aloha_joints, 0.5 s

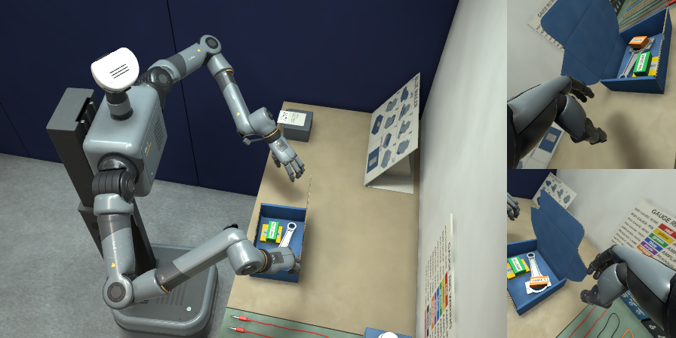R joints 12 60 0 116 73 -71 9, 559 -306 1070, -2 20 -98, 92 38 6, 33, tips 17 22 123, 26 72 125, 6 72 125, -15 72 121. L joints 45 76 -73 122 33 -32 37, 545 160 946, 17 3 -98, -72 68 -11, 74, tips 17 -4 124, 28 -93 125, 6 -96 125, -17 -95 121. Torso joints 729. Base. Camera 603 -1050 2406, -9 63 -77, 99 12 -2
[0.783, 1.323, -1.273, 2.126, 0.584, -0.556, 0.651, 0.77, 0.017, -0.004, 0.124, 0.028, -0.093, 0.125, 0.006, -0.096, 0.125, -0.017, -0.095, 0.121, 0.203, 1.047, -0.003, 2.019, 1.280, -1.238, 0.149, 0.35, 0.017, 0.022, 0.123, 0.026, 0.072, 0.125, 0.006, 0.072, 0.125, -0.015, 0.072, 0.121, 0.729, 0.000, 0.000, 0.000]

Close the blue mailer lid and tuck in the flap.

[0.628, 1.236, -1.088, 2.033, 0.462, -0.542, 0.987, 0.56, 0.017, -0.013, 0.124, 0.027, -0.083, 0.125, 0.006, -0.085, 0.125, -0.016, -0.082, 0.121, 0.234, 0.926, 0.066, 1.905, 1.426, -1.191, 0.259, 0.35, 0.017, 0.022, 0.124, 0.026, 0.071, 0.125, 0.006, 0.071, 0.125, -0.015, 0.072, 0.121, 0.729, 0.000, 0.000, 0.000]
